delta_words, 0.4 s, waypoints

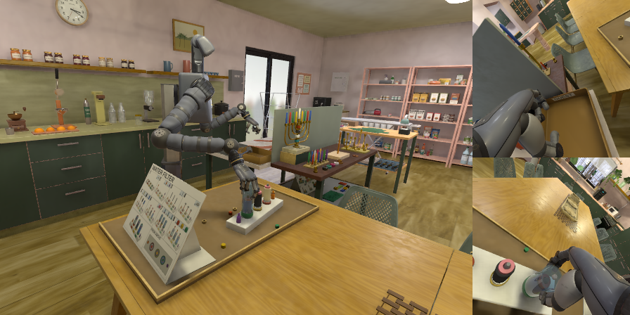R 67 446 1019, 1 100 0, 68 -1 -73, 45, tips 15 15 124, 24 75 125, 6 76 125, -10 43 56, -22 41 51. L 136 343 1909, 0 100 0, -92 0 38, 28, tips 16 -17 107, 16 -77 108, 6 -44 74, -10 -41 66, -21 -39 59. Base. Camera 1361, 1 27 96, 100 -3 0

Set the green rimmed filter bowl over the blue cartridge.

R left 1 down 3 away 1 tipaway 1 cw 11 close 15t501520496i499489498m499491498r500499500l501499501 L right 1 near 1 tipaway 0 close 1t500500500i500501500m500500500r500500499l500500500
